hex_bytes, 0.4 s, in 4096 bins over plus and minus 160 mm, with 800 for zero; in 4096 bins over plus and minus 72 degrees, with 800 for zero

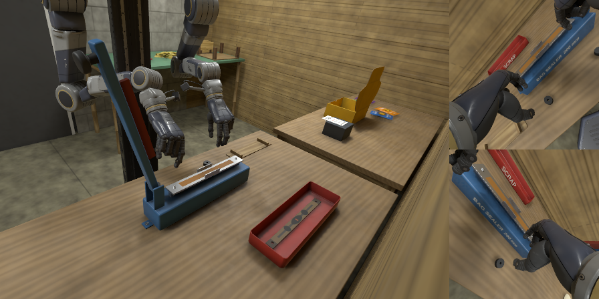R -127 408 627, -12 97 -21, 82 -2 -57, 36, tips 15 12 125, 15 82 125, 7 44 74, -10 40 66, -21 39 59. L 12 413 795, 0 100 0, -52 0 86, 52, tips 15 -13 125, 24 -80 126, 7 -80 126, -10 -40 66, -21 -39 59. Base. Camera 1325, 5 50 87, 99 -10 0

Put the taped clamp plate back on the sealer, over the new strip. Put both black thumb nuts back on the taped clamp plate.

7D96A8AA87FA7A37B9BD48068547F68087A77F97FF8017F38008008008008008008F47FAA687FE80384974B800800800800800800800800800800800800800800800800800800
